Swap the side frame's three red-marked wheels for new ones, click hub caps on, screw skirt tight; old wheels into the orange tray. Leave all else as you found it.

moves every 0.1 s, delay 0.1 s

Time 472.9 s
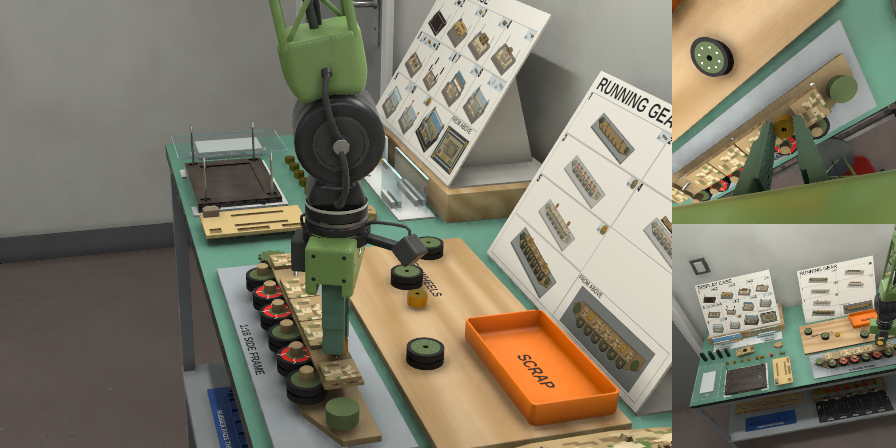C523 R497636474500600500485500401024e463462472

R500493500
R501488500500502500500
R507487499500508500500
R514489498500515500500
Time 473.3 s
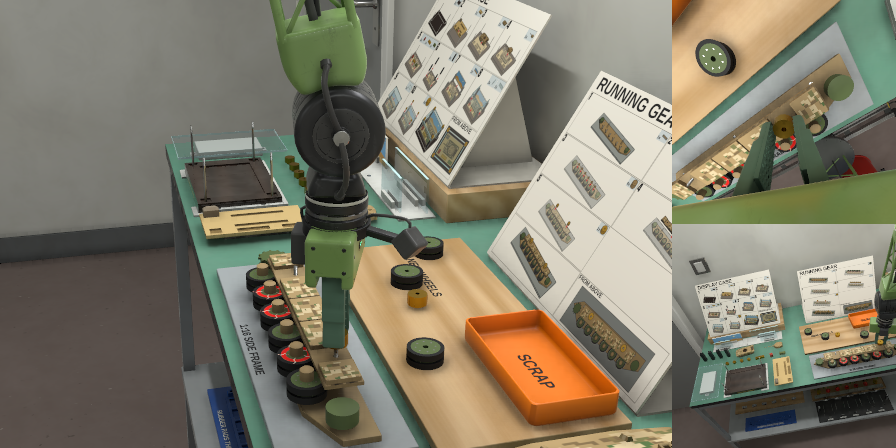C523 R497632474500600500482500402024e461458472

R518493497500517500500
R519496496500517500500
R520498496500518500500
R521499497500518500500
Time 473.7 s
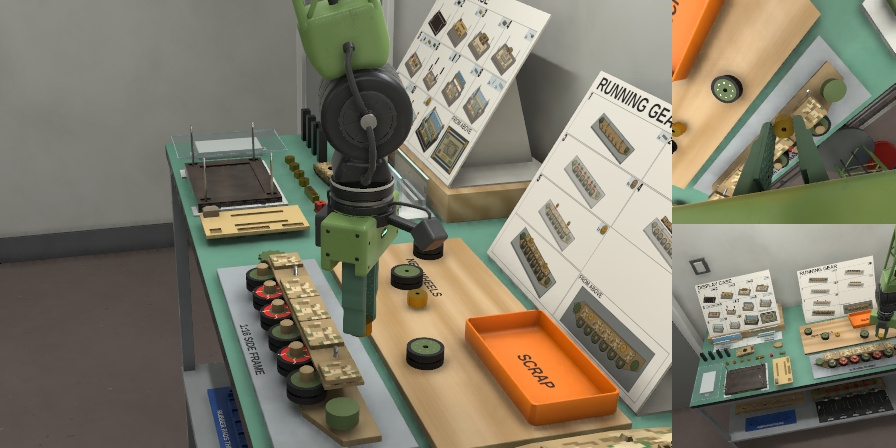C523 R505629472500600500457500410024e462459470

R520501497500517499500
R520503497500517499500
R520505497500518500500
R518509498500518500500
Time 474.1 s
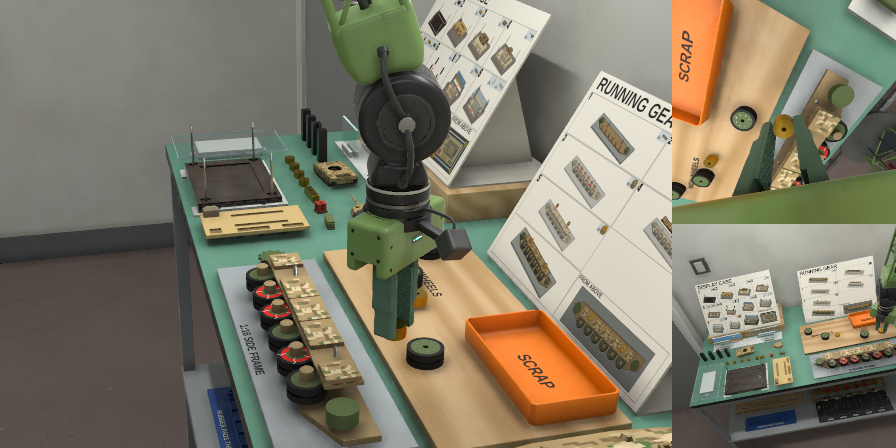C523 R514630471500600500434500424024e464464469

R514513498500517500500
R511516498500517500500
R508518498500517499500
R504520499500516499500
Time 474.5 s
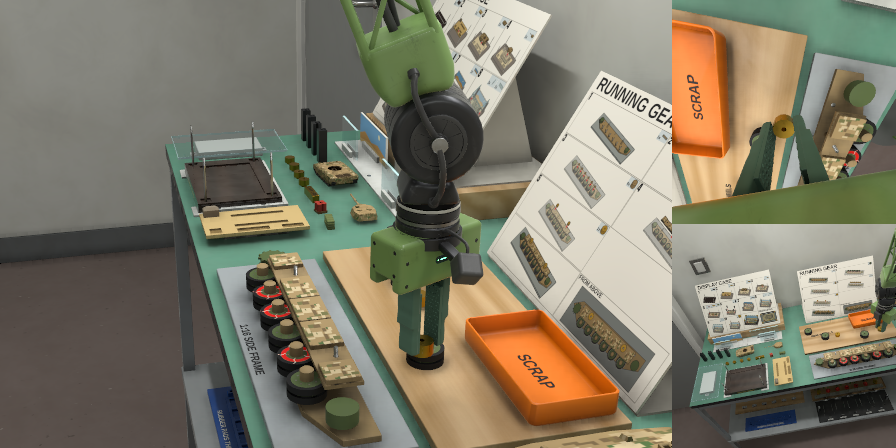C523 R520635470499600500418500442024e466469468

R502519500500510500500
R501519500
R500515500
R499508500
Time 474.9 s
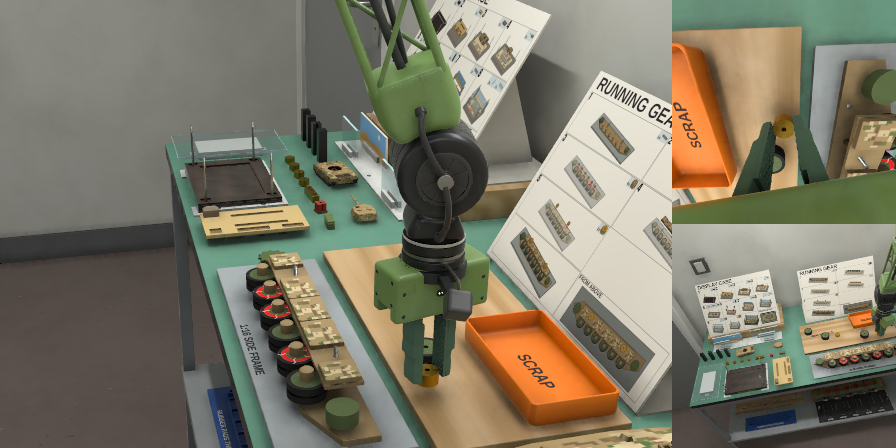C523 R521645470500600500410500455024e470478468

R500503500
hold
hold
R500500500500500500525
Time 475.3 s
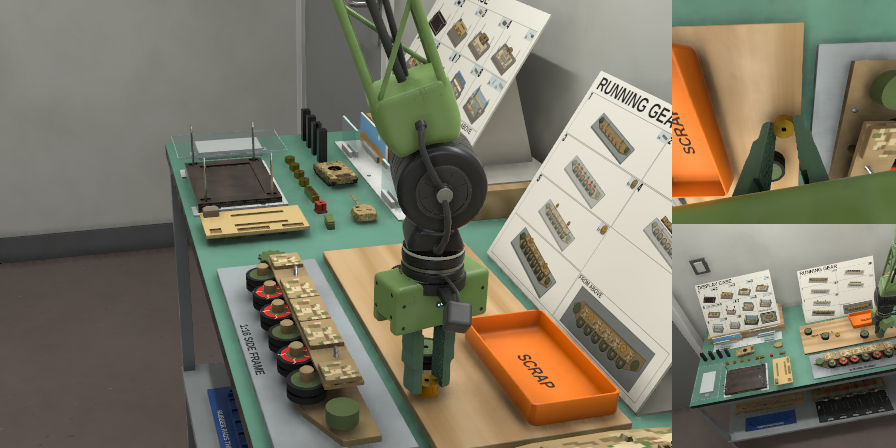C523 R521646470500600500411500455024e470479468

hold
hold
hold
hold
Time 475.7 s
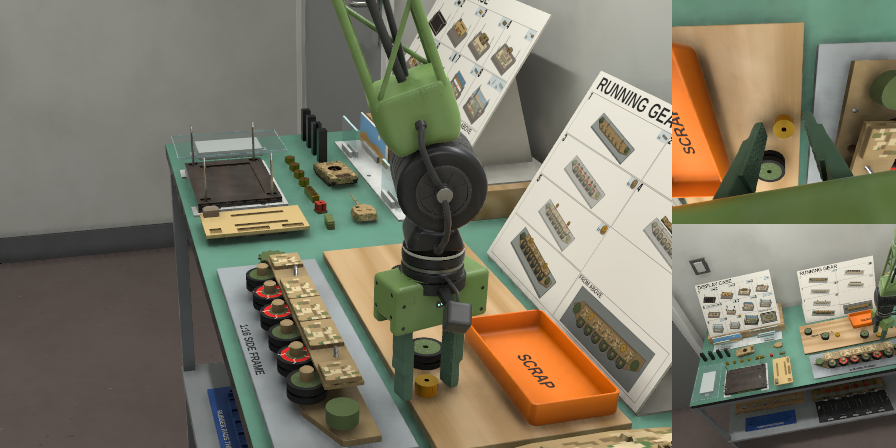C523 R521646470500600500411500455049e470479468

hold
R500499500
R500493500
R499484501
R496475504500502500500
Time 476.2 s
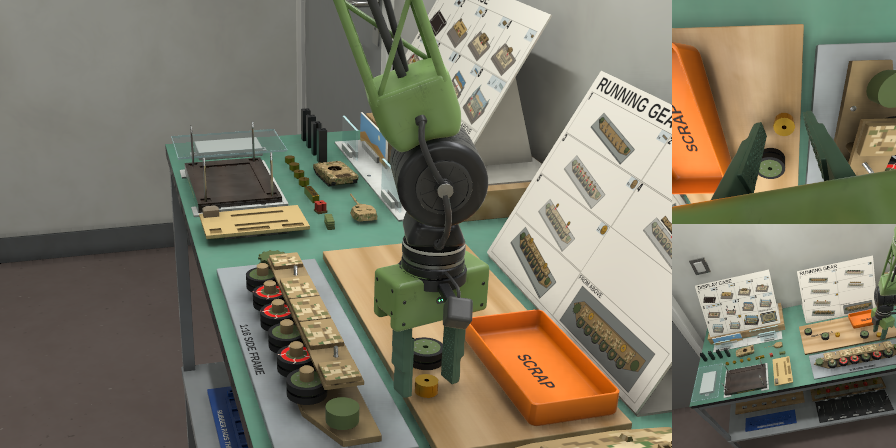C523 R521642470500600500411500455049e469476468

R491472508500504500500
R481476517500505500500
R472484525500506500500
R467492531500506500500
